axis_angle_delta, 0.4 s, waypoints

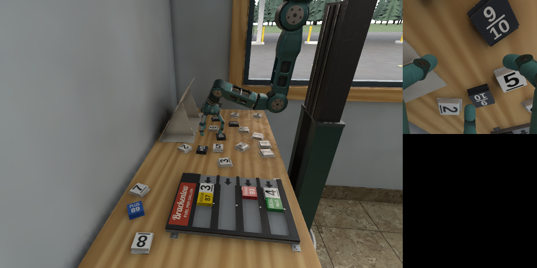R 398 -28 65, 6 11 -99, -53 84 7, 98, tips 0 -57 152, 50 29 153, -50 29 153. Base. Camera 300 976 573, 12 -88 -47, -99 -13 -1

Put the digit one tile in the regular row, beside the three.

position: -4.7 -16.0 -0.1; rotation: -0.08 0.15 -0.99 20.8; gripper: 9.8; thumb: 0.0 0.0 0.0; index: 0.0 0.0 0.0; middle: 0.0 0.0 0.0
